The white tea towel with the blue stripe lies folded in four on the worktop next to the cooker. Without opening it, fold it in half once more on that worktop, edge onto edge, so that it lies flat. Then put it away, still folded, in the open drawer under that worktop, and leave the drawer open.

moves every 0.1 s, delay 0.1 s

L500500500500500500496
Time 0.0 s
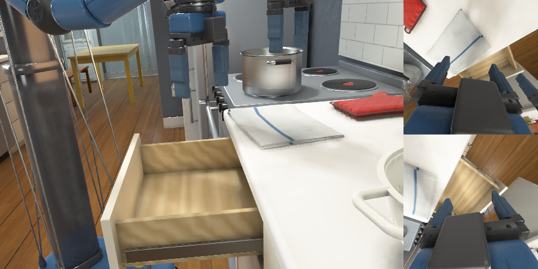C520 R497537402500600500433500426094e425498432 L544526438500600500433500426094e487492489

R497500494500501500500 L501504504499497500500
R494499485500503499500 L504511511499493499490
R490499475499505498500 L505519520498489499500
R486500465499507498500 L504525526498486499483
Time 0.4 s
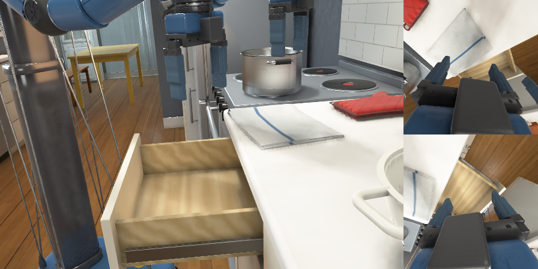C520 R495537398501600500431501428094e424498430 L545529441501600499439500421089e487494491

R483500460499508498500 L502528531499484500500
R483499459499509498500 L498527534499483501494
R482499460499509498500 L496526534499483501500
R481499461499508498500 L495526534500483501494
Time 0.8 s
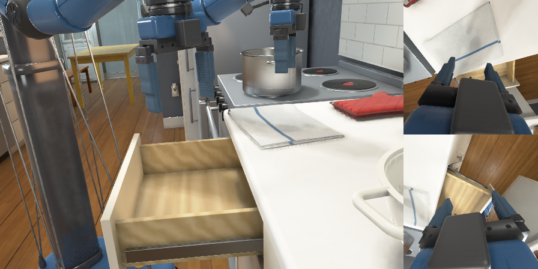C520 R487537380504600498422502437094e420499423 L546541455501600497460497408071e484505500

R480499461498508498500 L494525533500483501500
R479499461498509499500 L494523532499483501493
R477499462498509499500 L492522532498484501500
R476499464498508498500 L491521531499484500494
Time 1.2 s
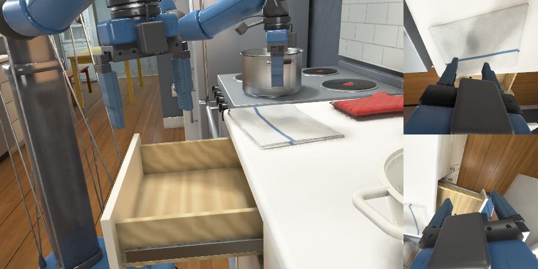C520 R478537363506600495415502448094e415499416 L544552469500600495485496401058e478514510

R475500464499508498500 L489521531499483500500
R475499464499508498500 L488520531499483500496
R478499469498507499500 L488517527499485501500
R483500477498505499500 L490512521499488501500
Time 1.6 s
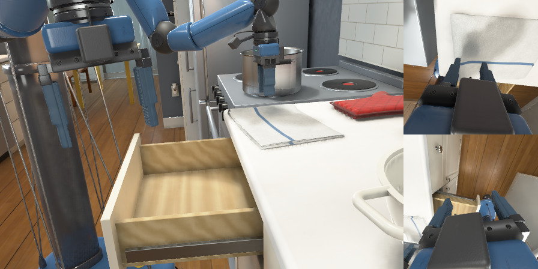C520 R467537348508599493409504459094e409498409 L539561483501600494510494401048e470521520

R491500486499503499500 L493508514499492500500
R497500495 L497503506500497500500
hold
hold
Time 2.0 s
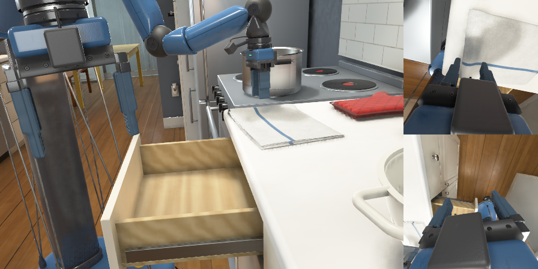C520 R463537343509599491408505462094e407498406 L537564488501600493520493402048e465524524

L500502501
L502510505
R499499500 L503518508
L502521507
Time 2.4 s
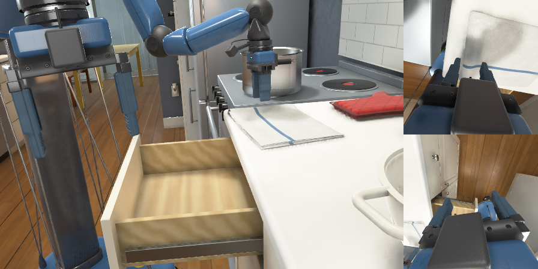C520 R463537343508599491408504462094e407498406 L537567489501600493519493402048e465524524

L501521504
L501519502
L500516500
L500510500
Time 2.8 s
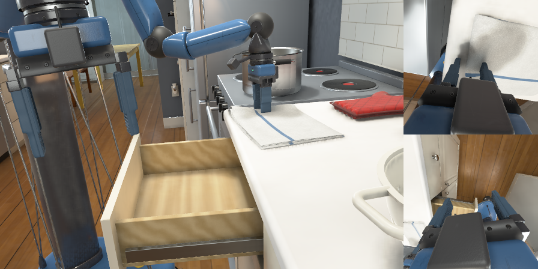C520 R463537343508599491408504462094e407498406 L538575491501600493519493402048e464525525

hold
hold
hold
L499508499500500501460
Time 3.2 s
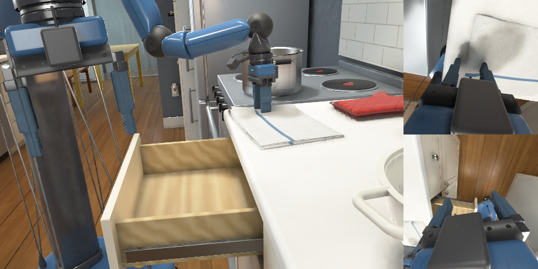C520 R462537343509599491408505462094e406498406 L538575491502600493519493402048e464524525

L500505498500500500460
L500504496500500500460
L501504495
L501504493500500500460
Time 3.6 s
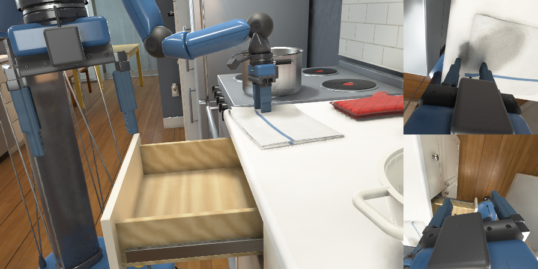C520 R463537343509599491408504462094e407498406 L538575490502600492519492402039e464524525

L500504494501500501468
L500504495
hold
hold
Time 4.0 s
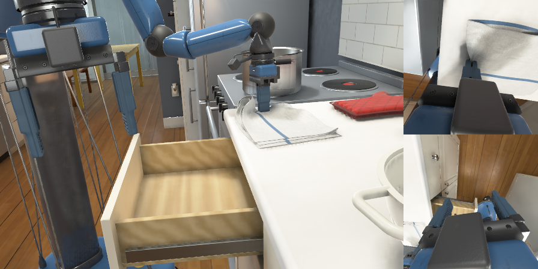C520 R463537343509599491408505462094e407498406 L539575488502600493519493402002e465524524

L500502499
L500493497501500500500
L501483494502500500500
L502473489503500501500
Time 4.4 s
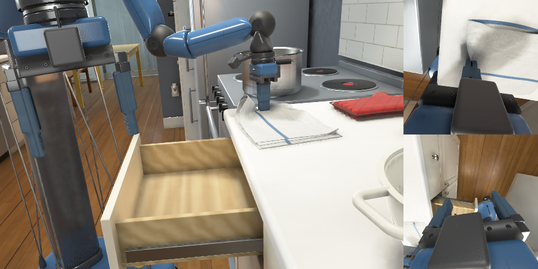C520 R463537343508599491408504462094e407498406 L539574487501600493519493402002e466524524

L503468483
L505468476501500499500
L506473471501500498500
L506480472501500497500
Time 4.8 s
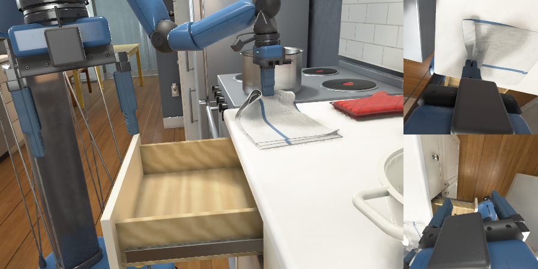C520 R463537343508599491408504462094e407498406 L541560478502600497519496402002e470520518

L505488478501500497500
L502494488500500498500
hold
hold
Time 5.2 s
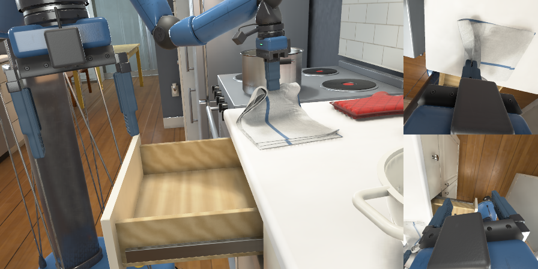C520 R463537343508599491408504462094e407498406 L542555470506600498519497402002e473517513

L500500501
L500500500
hold
L500499497
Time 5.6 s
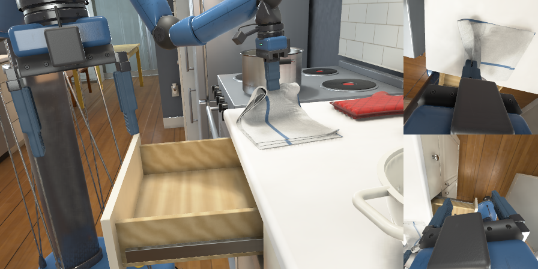C520 R463537343508599491408504462094e407498406 L542555470506600497519496402002e473517513

L502498489
L504496479
L506494469
L507493464500501500500
